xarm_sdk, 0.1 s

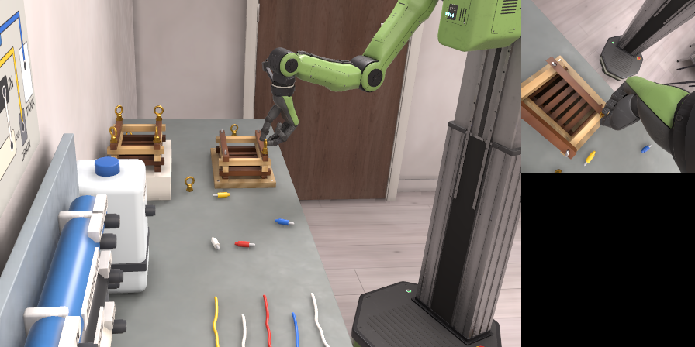R 591 -174 130, 59 -8 -80, -79 14 -60, 4, tips 16 37 125, 20 57 126, 4 55 126, -10 40 66. Base. Camera 1398 1189 784, -45 -78 -43, -87 48 5
arm.set_servo_cartesian([590.9, -174.3, 129.8, -143.4, 1.2, -99.3])
arm.set_gripper_position(35)
arm.move_thumb(16.3, 36.9, 125.1)
arm.move_index(20.4, 57.2, 126.2)
arm.move_middle(4.4, 54.6, 125.9)
arm.move_ring(-10.1, 40.4, 65.8)
base.move(0.0, 0.0, 0.0)

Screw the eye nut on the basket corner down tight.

arm.set_servo_cartesian([591.5, -173.2, 128.7, -143.5, 1.5, -106.8])
arm.set_gripper_position(3)
arm.move_thumb(14.5, 56.9, 117.3)
arm.move_index(20.0, 47.0, 122.5)
arm.move_middle(4.7, 48.5, 123.2)
arm.move_ring(-10.0, 40.4, 65.9)
